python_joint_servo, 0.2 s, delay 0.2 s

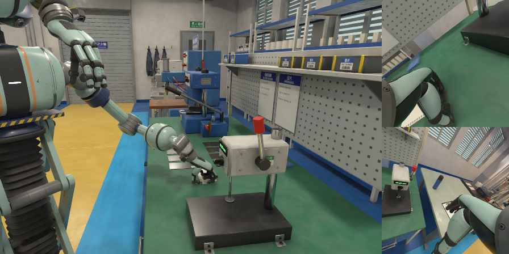R joints 122 16 -85 108 -95 95 -88, 453 34 486, 0 0 -100, 100 0 0, 96, tips 15 -12 123, 21 106 124, 4 106 125, -13 107 122. L joints -4 44 0 95 15 -65 55, 465 533 -3, 0 0 -100, -71 -70 1, 20, tips 17 -22 106, 17 -71 108, 6 -44 75, -10 -40 66. Torso joints 482. Camera 979 -275 538, -57 78 -27, 81 59 1
right.servo_j([2.123, 0.282, -1.480, 1.891, -1.650, 1.663, -1.542])
right.gripper.move(0.096)
right.move_thumb(0.015, -0.012, 0.123)
right.move_index(0.021, 0.106, 0.124)
right.move_middle(0.004, 0.106, 0.125)
right.move_ring(-0.013, 0.107, 0.122)
left.servo_j([-0.078, 0.770, 0.002, 1.660, 0.255, -1.137, 0.964])
left.gripper.move(0.020)
left.move_thumb(0.017, -0.022, 0.106)
left.move_index(0.017, -0.071, 0.108)
left.move_middle(0.006, -0.044, 0.075)
left.move_ring(-0.010, -0.040, 0.066)
torso.move(0.482)

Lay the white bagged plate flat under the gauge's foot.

left.servo_j([-0.078, 0.768, 0.000, 1.656, 0.253, -1.134, 0.964])
left.gripper.move(0.014)
left.move_thumb(0.017, -0.027, 0.106)
left.move_index(0.017, -0.066, 0.107)
